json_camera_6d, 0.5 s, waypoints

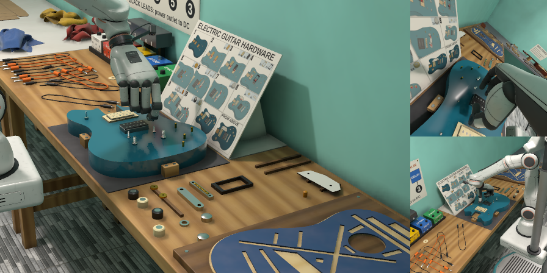R -165 -52 1694, -2 92 39, 53 34 -78, 29, tips 23 31 155, 23 101 157, 9 62 105, -14 57 93, -31 55 85. Base. Camera 1520, 2 -91 -41
{"arm": {"position": [-0.165, -0.052, 1.694], "rotation": [0.851, -0.190, 0.490, 0.526, 0.336, -0.782], "gripper": 0.029, "thumb": [0.023, 0.031, 0.155], "index": [0.023, 0.101, 0.157], "middle": [0.009, 0.062, 0.105], "ring": [-0.014, 0.057, 0.093], "little": [-0.031, 0.055, 0.085]}, "base": [0.000, 0.000, 0.000]}

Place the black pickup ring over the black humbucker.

{"arm": {"position": [-0.025, 0.008, 1.573], "rotation": [0.855, -0.198, 0.479, 0.518, 0.326, -0.790], "gripper": 0.028, "thumb": [0.024, 0.032, 0.155], "index": [0.023, 0.101, 0.157], "middle": [0.009, 0.062, 0.106], "ring": [-0.014, 0.057, 0.093], "little": [-0.030, 0.055, 0.085]}, "base": [0.000, 0.000, 0.000]}
